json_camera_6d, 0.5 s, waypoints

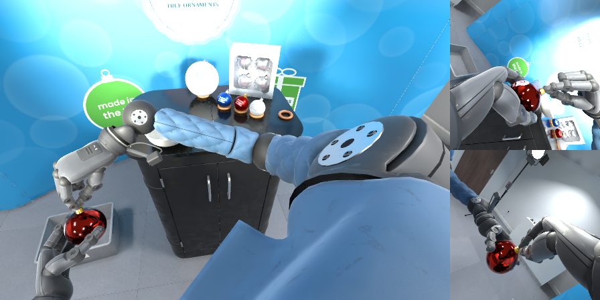R -308 108 464, -38 81 44, -66 9 -74, 0, tips 16 43 123, 24 52 124, 6 45 63, -14 43 56. L -301 165 485, 49 -69 53, 82 15 -56, 70, tips 16 -7 123, 28 -93 125, 6 -95 124, -16 -89 121. Head -54 44. Camera 1472, 0 -72 -69
{"right": {"position": [-0.308, 0.108, 0.464], "rotation": [0.644, 0.579, -0.500, -0.662, 0.095, -0.743], "gripper": 0.000, "thumb": [0.016, 0.043, 0.123], "index": [0.024, 0.052, 0.124], "middle": [0.006, 0.045, 0.063], "ring": [-0.014, 0.043, 0.056]}, "left": {"position": [-0.301, 0.165, 0.485], "rotation": [-0.304, -0.703, -0.643, 0.817, 0.155, -0.556], "gripper": 0.070, "thumb": [0.016, -0.007, 0.123], "index": [0.028, -0.093, 0.125], "middle": [0.006, -0.095, 0.124], "ring": [-0.016, -0.089, 0.121]}, "head": [-0.936, 0.766]}

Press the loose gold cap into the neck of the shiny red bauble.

{"right": {"position": [-0.307, 0.114, 0.468], "rotation": [0.644, 0.579, -0.500, -0.662, 0.096, -0.743], "gripper": 0.000, "thumb": [0.021, 0.051, 0.120], "index": [0.023, 0.043, 0.120], "middle": [0.006, 0.045, 0.063], "ring": [-0.014, 0.043, 0.057]}, "left": {"position": [-0.301, 0.164, 0.485], "rotation": [-0.303, -0.702, -0.645, 0.817, 0.157, -0.555], "gripper": 0.056, "thumb": [0.022, -0.050, 0.113], "index": [0.027, -0.065, 0.123], "middle": [0.004, -0.079, 0.123], "ring": [-0.017, -0.089, 0.121]}, "head": [-0.935, 0.766]}
